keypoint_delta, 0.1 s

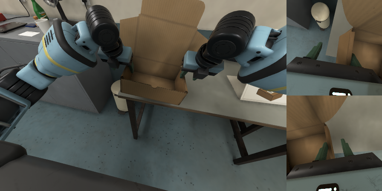R 185 278 342, -1 89 46, 98 9 -15, 43. L -92 283 402, 7 91 42, 98 3 -21, 75. Base. Head 11 49. Camera 1211, 0 76 65, 100 0 0

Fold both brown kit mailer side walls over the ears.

R499500499508502499499498501 L495500500504498496514503498 B500500500
